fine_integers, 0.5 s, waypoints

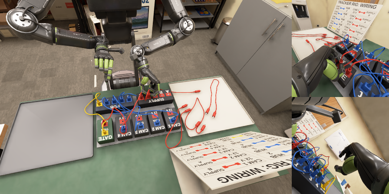R 495 -86 173, 85 -14 -51, 53 29 80, 19, tips 15 23 124, 15 70 125, 6 44 75, -10 40 66, -22 39 59. L 546 94 63, 64 -30 -71, -48 -88 -6, 2, tips 20 -34 107, 19 -57 108, 7 -45 63, -10 -43 56, -22 -42 51. Base. Camera 918 -28 625, -54 16 -82, 21 98 5
49534,-8590,17319,13626,16899,6047,1916,1509,2266,12441,1539,6983,12512,600,4381,7453,-951,4031,6559,-2165,3935,5948,54586,9398,6314,26929,-7213,11280,170,2007,-3447,10656,1855,-5736,10814,653,-4497,6255,-1003,-4316,5567,-2187,-4186,5098,0,0,0

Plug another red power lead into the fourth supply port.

49608,-8554,17289,13621,16908,6028,1888,1521,2257,12405,1492,6999,12505,586,4304,7462,-952,3992,6548,-2154,3934,5955,54565,9498,5161,27012,-7230,11135,0,2091,-6146,8653,2410,-3264,8860,657,-4421,6330,-1015,-4344,5543,-2127,-4109,5132,10,13,-4
